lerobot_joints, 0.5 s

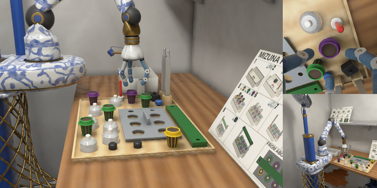R joints 2 31 -22 123 23 28 -78, 421 -133 101, 2 -1 -100, 80 60 1, 61, tips 0 -39 146, 33 19 146, -33 19 147. Torso joints 585. Base. Camera 278 -1319 394, 14 95 -28, 99 -15 0
{"j1.pos": 1.5, "j2.pos": 30.8, "j3.pos": -21.8, "j4.pos": 123.3, "j5.pos": 23.5, "j6.pos": 28.2, "j7.pos": -77.8, "grip.pos": 43, "thumb_x.pos": 0.0, "thumb_y.pos": -39.0, "thumb_z.pos": 146.1, "index_x.pos": 33.3, "index_y.pos": 19.1, "index_z.pos": 146.4, "middle_x.pos": -32.9, "middle_y.pos": 19.0, "middle_z.pos": 146.6, "t1.pos": 584.7, "forward.pos": 0.0, "left.pos": 0.0, "turn_left.pos": 0.0}

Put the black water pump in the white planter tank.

{"j1.pos": -13.2, "j2.pos": 22.9, "j3.pos": -33.0, "j4.pos": 114.9, "j5.pos": 15.9, "j6.pos": 40.7, "j7.pos": -60.5, "grip.pos": 43, "thumb_x.pos": 0.0, "thumb_y.pos": -39.4, "thumb_z.pos": 146.1, "index_x.pos": 33.9, "index_y.pos": 19.5, "index_z.pos": 146.4, "middle_x.pos": -33.3, "middle_y.pos": 19.3, "middle_z.pos": 146.6, "t1.pos": 585.0, "forward.pos": 0.0, "left.pos": 0.0, "turn_left.pos": 0.0}
